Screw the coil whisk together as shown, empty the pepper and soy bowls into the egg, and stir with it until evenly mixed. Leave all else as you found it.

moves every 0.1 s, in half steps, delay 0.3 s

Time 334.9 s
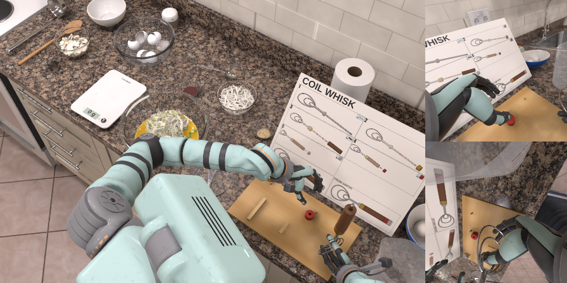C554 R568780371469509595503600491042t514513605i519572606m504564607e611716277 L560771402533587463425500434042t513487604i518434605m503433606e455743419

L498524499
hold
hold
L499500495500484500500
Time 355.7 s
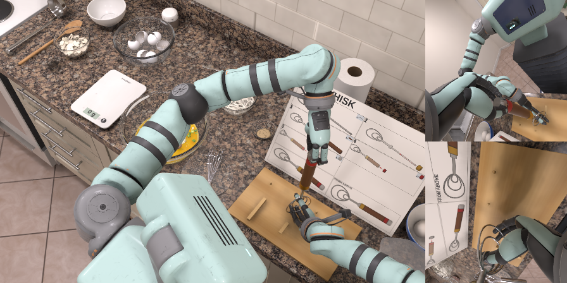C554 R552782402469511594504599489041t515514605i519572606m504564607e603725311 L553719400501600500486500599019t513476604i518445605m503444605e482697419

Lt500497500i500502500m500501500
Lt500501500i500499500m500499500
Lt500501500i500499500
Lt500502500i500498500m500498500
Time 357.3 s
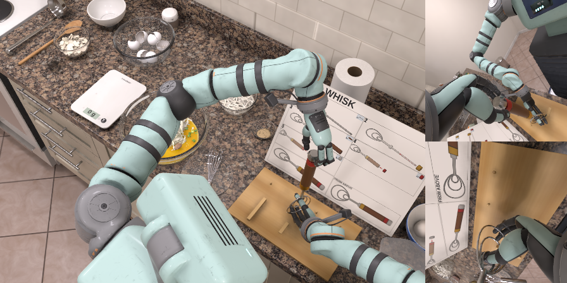C554 R552782402469511594504599489041t515514605i519572606m504564607e603724311 L553719400499600501444499583033t513484605i518438605m503438605e476698423

L501496494499392497500
L501496494499392497500
L500496496500392500500
L501496498500392500500
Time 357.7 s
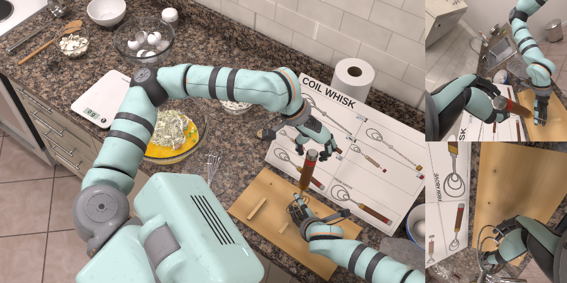C554 R551782402469511594504599489041t515514605i519572606m504564607e603724311 L552719400499600500403499526034t513484605i518438605m503438605e463692427

L501496498501390498500
L500496500503390499500
L500494500502392501500
L498494499502392501500
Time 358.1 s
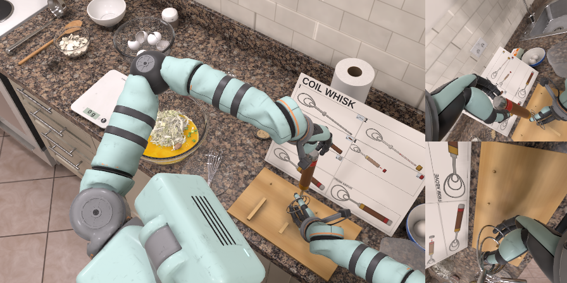C554 R551782402469511594504599489041t515514605i519572606m504564607e603724311 L553719399500600499421499438034t513484605i518438605m503438605e466674421

L498496499503390502500
L498494499503398502500
L498492499502438501500e543492446
L496494500503478499500
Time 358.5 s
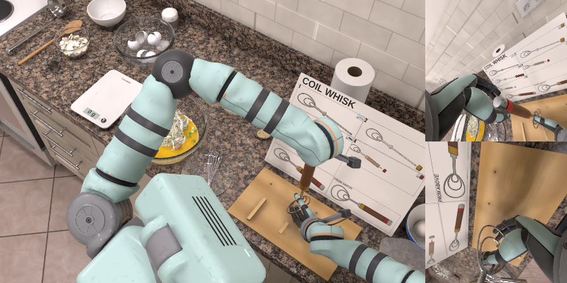C554 R551782402469511594504599489041t515514605i519572606m504564607e603724311 L553719400500600499493499400034t513484605i518438605m503438605e480657403

hold
L495498501500500500500
hold
hold
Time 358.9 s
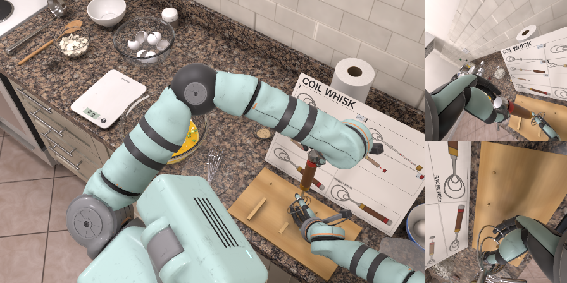C554 R552782402469511594504599489041t515514605i519572606m504564607e603724311 L554719399500600500531500405034t513484605i518438605m503438605e490653391

L499496495t500497500i500503500m500502500
Lt500494500i500508500m500508500
Li500510500m500510500
Lt500495500i500505500m500505500
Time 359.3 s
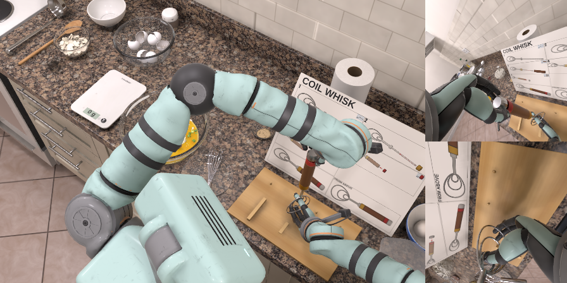C554 R551782402469511594504599489041t515514605i519572606m504564607e603724311 L553719400500600500531500405033t513484605i518438605m503438605e490654390

L496498500t500500499i500502500m500502500
L497498498500508500500t500495499i499502499m500499500
L497498498500546500500t501490498i499505498m500501499
L496498500500586500500t501487497i499507498m500502499
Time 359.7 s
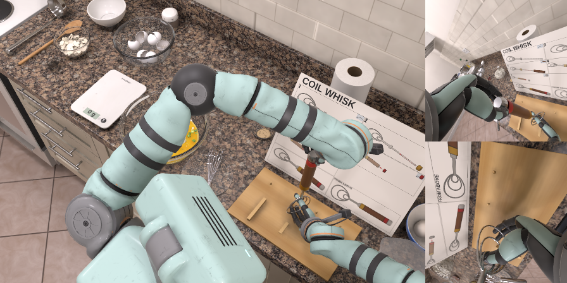C554 R552782402469511594504599489041t515514605i519572606m504564607e603724311 L553719399500600500531500405022t513479605i518445606m503445605e490653390

L495498501498604499500t501489497m500503498e432548601
L493498500498608499500t500489497i500509498m501505499
L495498501498608499500
L496498500498608499500
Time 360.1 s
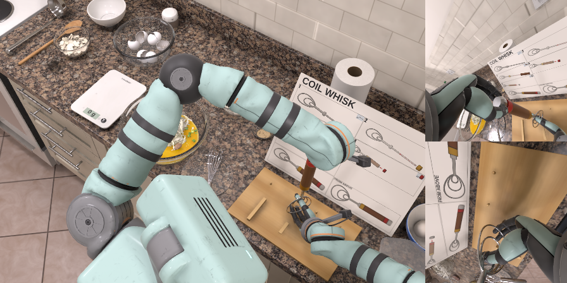C554 R552782402469511594504599489041t515514605i519572606m504564607e603724311 L554719399500600500487500401020t513477604i517445605m503445605e484655399

L497498498500608500500
L498498499500610500500
L497498501498610499500
L497498501498608499500
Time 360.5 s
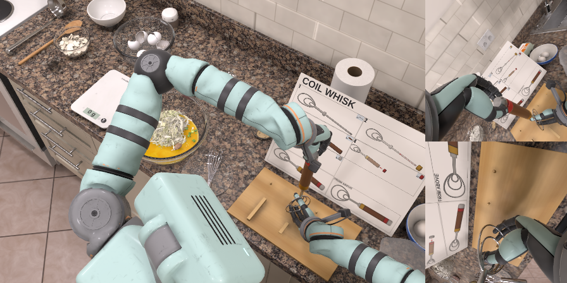C554 R551782402469512594504599489041t515514605i519572606m504564607e603724311 L553719399499600500418499443019t514477604i518445605m504445605e469671418

L497498501498608499500
L498498499498608499500e536566498
L501498498497608501500
L502498497497610501500
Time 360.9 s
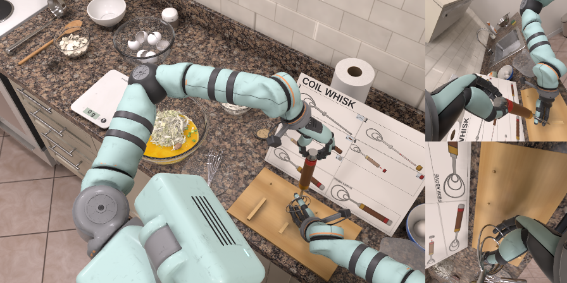C554 R551782402469512594504599489042t515514605i519572606m504564607e603724311 L553719400499600501401499512019t514477604i518446605m504445605e462689426

L500500496499610502500
L499498495500602500500t498489497m500504498
L500496496500564500500
hold
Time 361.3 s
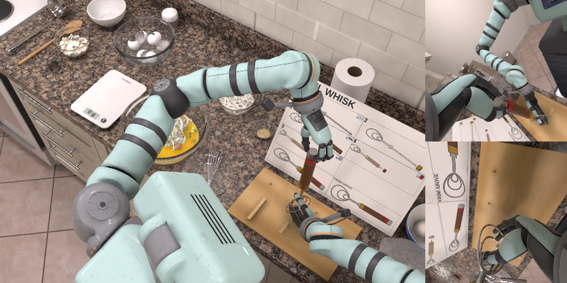C554 R551782402469512594504599489042t515514605i519572606m504564607e603724311 L553719400500600500441500581019t514477604i518446605m504446605e473698424

hold
hold
hold
L497498498
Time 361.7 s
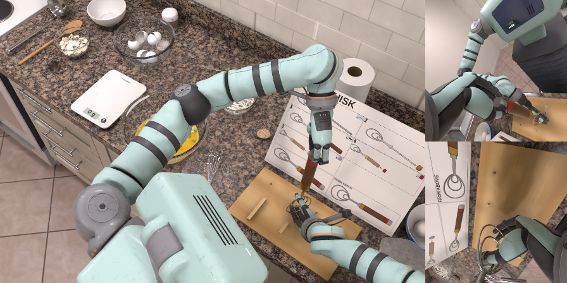C554 R552782402469511594504599489042t515514605i519572606m504564607e603724311 L553719400501600500486500599019t512477604i518446605m504445605e484696418

Lt500495499i500504499m500502499
Lt501500500i500500501m500500501
Lt500501500i500499500m500499500
Lt500501500i500498500m500498500
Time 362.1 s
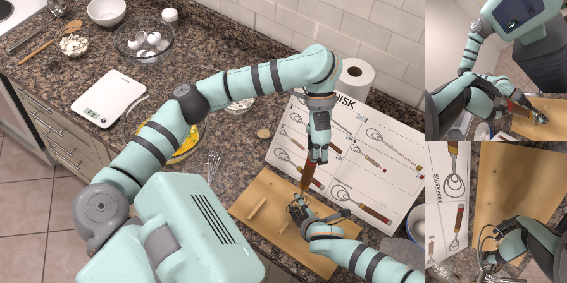C554 R551782402469512594504599489041t515514605i519572606m504564607e603724311 L553719400500600500486500599019t512477604i518446605m504445605e484696418

Lt499502499i500498499m500497499
Lt499503500i500497500m500497500
Lt499506500i500494500m500494500
Lt500504500
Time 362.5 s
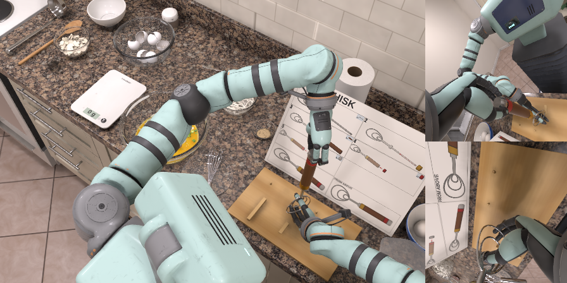C554 R551782402469511594504599489041t515514605i519572606m504564607e603724311 L553719400500600500486500599022t513479604i518444606m503444605e484696418

Lt500503500
hold
L497498498500476500500
L497498498500432500500
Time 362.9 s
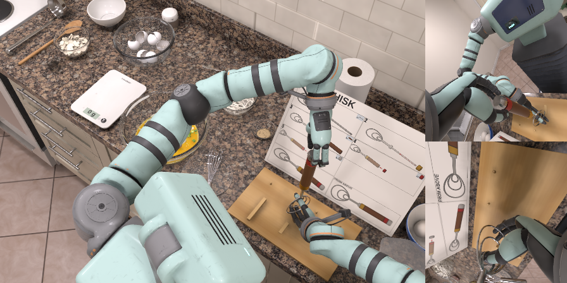C554 R551782402469511594504599489041t515514605i519572606m504564607e603724311 L553719400500600500486500599033t512483604i518438606m503438605e484696418

L494496499500402500500
L494496499498392499500
L494496499499392497500
L498496496499392497500
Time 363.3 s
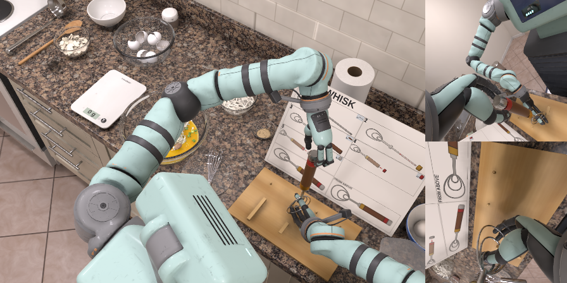C554 R552782402469511594504599489041t515514605i519572606m504564607e603724311 L553719400500600500463499593034t512484604i518437606m503437605e478698421

L499496495499392497500
L500496496501392498500
L500496496500392500500
L499496497500392500500
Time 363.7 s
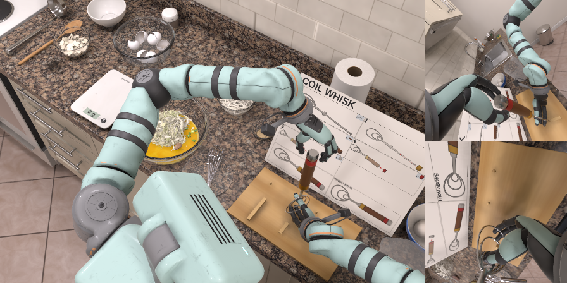C554 R551782402469511594504599489041t515514605i519572606m504564607e603724311 L553719400499600500406499535035t512484604i518437606m503437605e464693427

L499496497501392498500
L499494497501392498500
L499494497502392501500
L499496497503390502500
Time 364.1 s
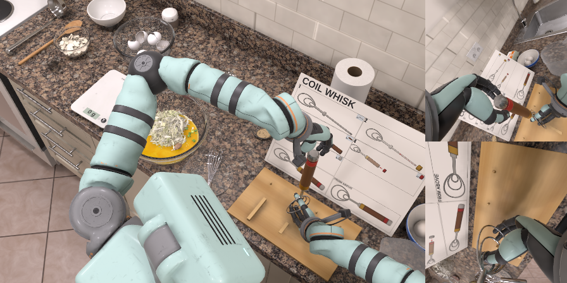C554 R551782402469511594504599489041t515514605i519572606m504564607e603724311 L553719400499600499416499446035t512484604i518437606m503437605e465676422

L498496499503390502500
L498494499502392501500e573468402
L497492498503416499500
L497494498503460499500
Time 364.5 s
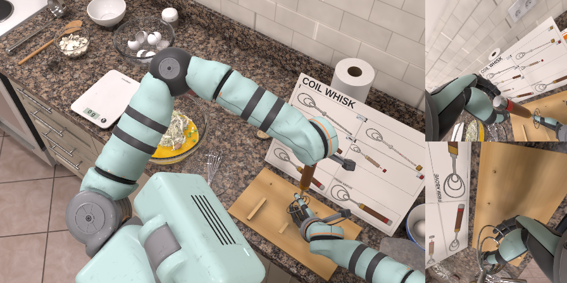C554 R551782402469511594504599489041t515514605i519572606m504564607e603724311 L553719399500600499483499402035t512484604i518437606m503437605e479658406

L496494500502490501500
hold
hold
L499496497t500495501i500506500m500506500
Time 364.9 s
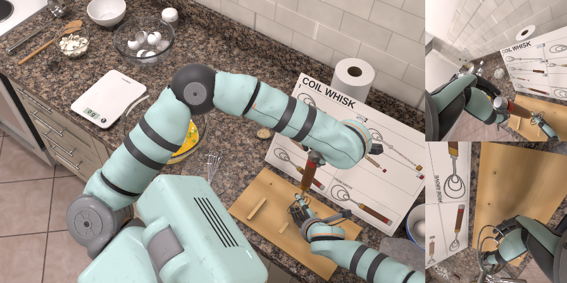C554 R552782402469511594504599489041t515514605i519572606m504564607e603724311 L554719399501600500531500405035t512484604i518437606m503437605e489653391

L501496494t500489501m500511500
Lt500490500i500506500m500507500
Lt500494500i500507500m500505500
L496498500t500498499i499503499m500501499
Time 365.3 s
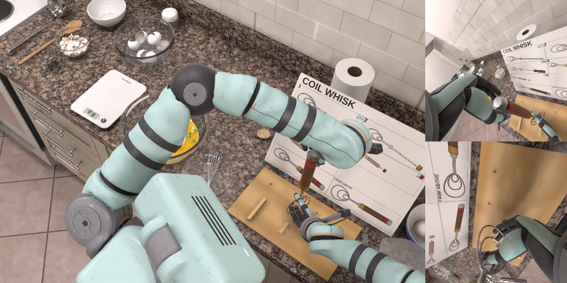C554 R551782402469511594504599489041t515514605i519572606m504564607e603724311 L553719399500600500531500405030t512482605i518440606m503440605e490653390

L496498500500508500500t501493498i499505499m500503499
L496498500500546500500t501490497i499505498
L496498500498586499500
L493498500498604499500t500490497i500507498m500504499e432546601
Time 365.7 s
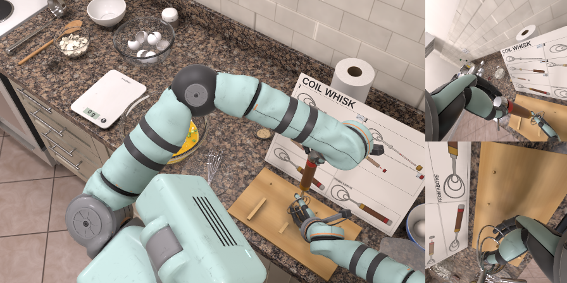C554 R552782402469511594504599489041t515514605i519572606m504564607e603724311 L554719399500600500530500405021t512478605i518444606m503445605e490653390

L492498502500608500500t500489497i500508498
L494498503500608500500t500488497i500509498m501505499
L496498500498608499500m501505498
L497498498498608499500
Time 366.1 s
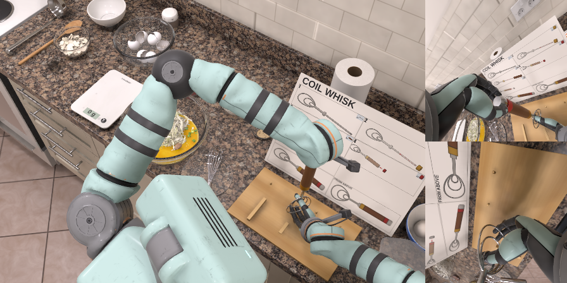C554 R551782402469511594504599489041t515514605i519572606m504564607e603724311 L553719399499600500466500406019t513476604i518444605m503445605e480658404

L497498501498608499500t499487496
L497498501498608499500
L497498501498610499500
L499498502498608499500
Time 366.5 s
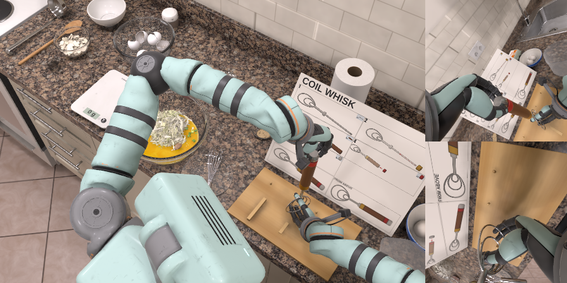C554 R551782402469511594504599489041t515514605i519572606m504564607e603724311 L553719399499600500408499461019t513477605i518445606m504446605e466675421

L500500500498608499500
L498498499498610499500
L499498497497610501500
L500498496499608502500
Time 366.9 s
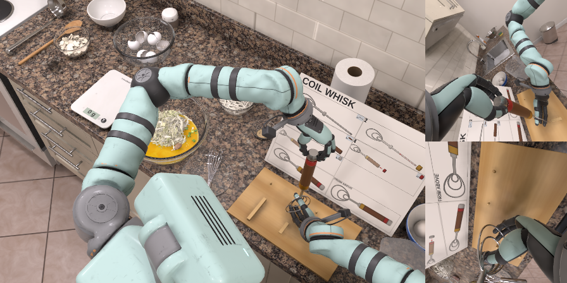C554 R551782402469512594504599489041t515514605i519572606m504564607e603724311 L553719400499600501405499531019t513476604i518445606m504445605e463692427

L500498496500602500500
L499498495500564500500
hold
Lt499490498i499507498m500504499
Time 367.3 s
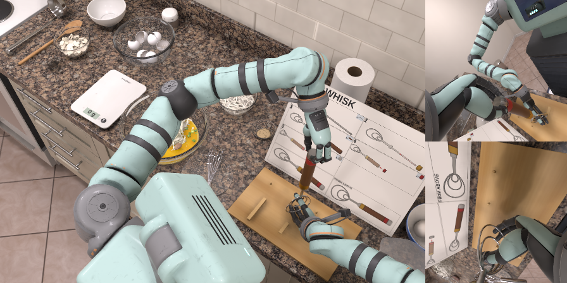C554 R551782402469512594504599489041t515514605i519572606m504564607e603724311 L553719400500600500468500595019t513476604i518445606m504445605e477697422

Lt499492498i499506498
hold
L498498499t499491498
Lt500495499i500503499m500502499
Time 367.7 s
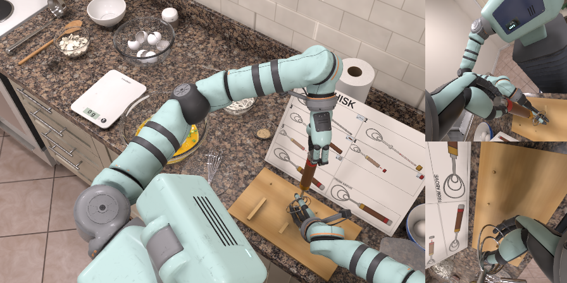C554 R551782402469511594504599489041t515514605i519572606m504564607e603724311 L553719400500600500486500599019t513477605i518445606m503445605e483696418

Lt500499500i500500501m500499500
Lt500501500i500499500
Lt500502500i500499500m500498500
Lt500502500i500498500m500498500
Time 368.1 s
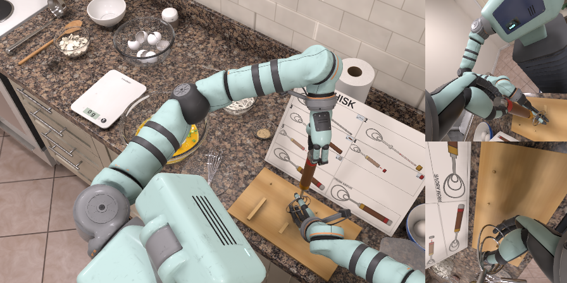C554 R551782402469512594504599489041t515514605i519572606m504564607e603724311 L553719400500600500486500599020t512477605i518445605m503446605e484696418

Lt500503500i500497500m500497500
Lt500506500i500494500m500494500
Lt500505500
Li500497500
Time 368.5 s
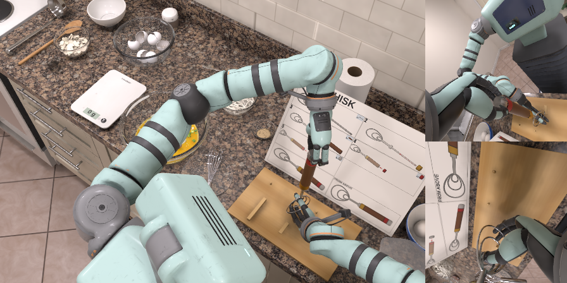C554 R551782402469511594504599489041t515514605i519572606m504564607e603724311 L553719400500600500486500599024t513479605i518442606m503443605e484696418

hold
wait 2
L497496498500476500500
L497496498500432500500
L496498500500402500500
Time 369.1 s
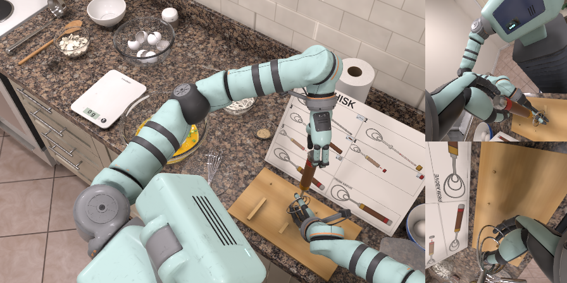C554 R551782402469511594504599489041t515514605i519572606m504564607e603724311 L553719400500600500486500599034t513484605i518437606m503438605e484696418

L493498500501392498500
L494496499499392497500e430484524
L498496496499392497500
L499498495499392497500
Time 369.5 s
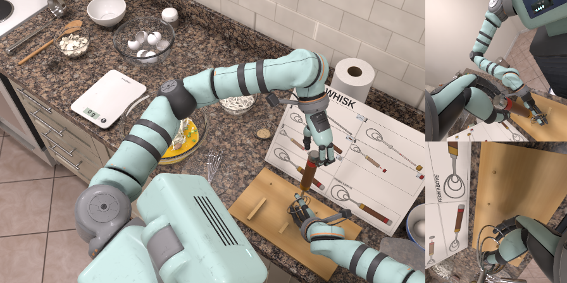C554 R552782402469511594504599489041t515514605i519572606m504564607e603724311 L553719400499600500445499583035t513484605i518437606m503438605e474697423

L499498495499392497500
L500496496500392500500
L499496497500392500500e531424467
L499496497501392498500
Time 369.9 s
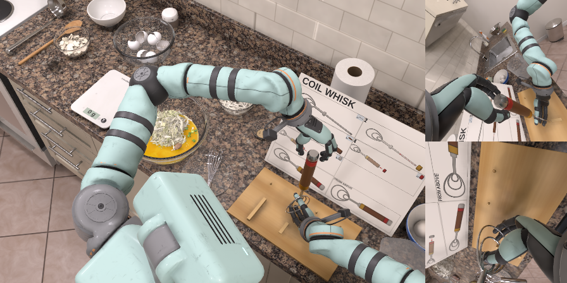C554 R551782402469511594504599489041t515514605i519572606m504564607e603724311 L553719400499600500403499525035t513484605i518437606m503438605e462689427

L499496497503392499500
L499494497502392501500
L499494497502392501500
L499496497502392501500
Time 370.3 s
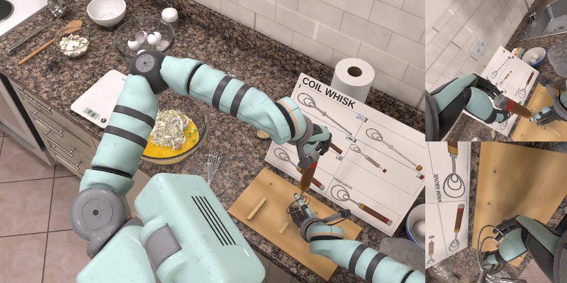C554 R551782402469511594504599489041t515514605i519572606m504564607e603725311 L553720399500600499416499446035t513484605i518437606m503438605e467672419

L498496499502392501500
L497494498502416501500
L497494498502460501500
L496496500
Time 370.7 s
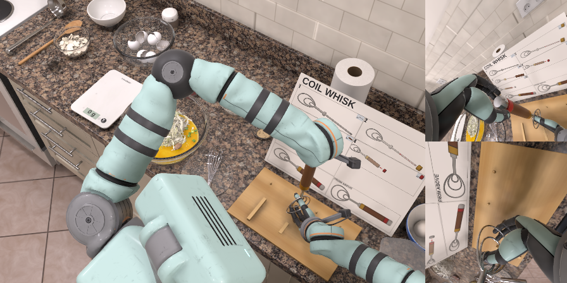C554 R551782402469511594504599489041t515514605i519572606m504564607e603724311 L553719399501600499482499402035t513484605i518437606m503438605e482656401

hold
hold
hold
L500496493t500495500i500504500m500503500
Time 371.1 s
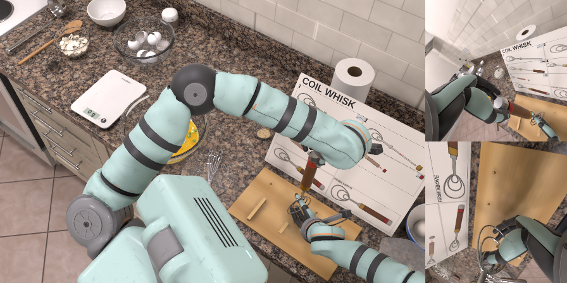C554 R552782402469511594504599489041t515514605i519572606m504564607e603724311 L553719399501600500531500405035t513484605i518437606m503438605e490653390

L502498492t500493500i500507500m500505500
L500498496m500506500
Lt500494500i500507500m500506500
Lt500495500i500505500m500506500
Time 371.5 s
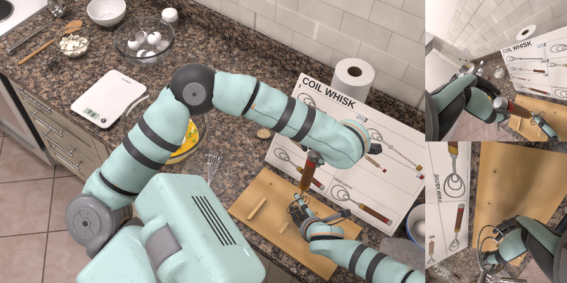C554 R551782402469511594504599489041t515514605i519572606m504564607e603724311 L553719399501600500530500405034t513484605i518438606m503438605e490653390

L496496500500506500500t500497499i500504499m500501499
L497498498500544500500t501492498i500506498m500501499e475512543
L495498497500586500500t501487496i499508497m500502498
L493498500500604500500
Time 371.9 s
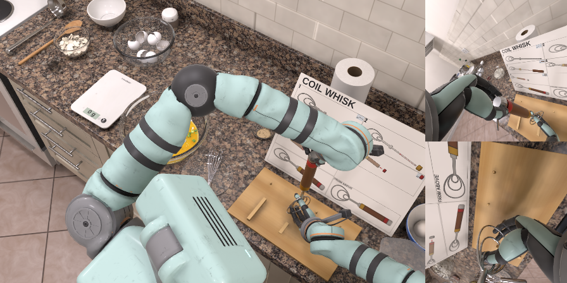C554 R552782402469511594504599489041t515514605i519572606m504564607e603724311 L554719399501600500530500405022t513478605i518444606m503444606e490653389

L492498502500610500500t500487496i499509497m501504499
L494498503498610499500
L495498501498608499500
L496498500498608499500m500504499
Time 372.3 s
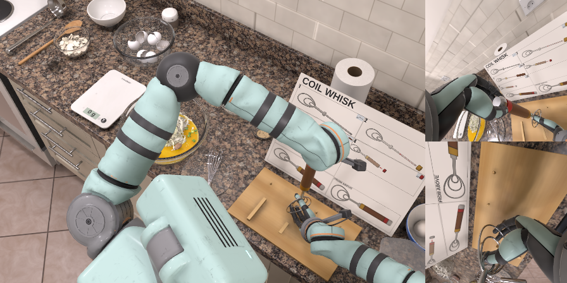C554 R552782402469511594504599489041t515514605i519572606m504564607e603724311 L554719398500600500477500403019t513476604i518445605m503445605e481657403

L497498501500608500500
L497498501501608498500e468596539
L497498501498608499500
L499498502497608501500
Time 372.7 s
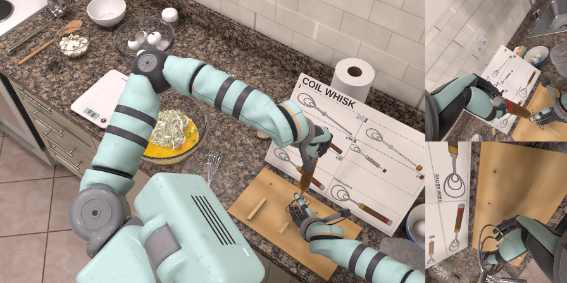C554 R551782402469512594504599489041t515514605i519572606m504564607e603724311 L553719399499600500418499443019t513476604i517445605m504445605e466675421

L500498500497608501500
L499498497498610499500
L500498496498610499500
L499496497497610501500
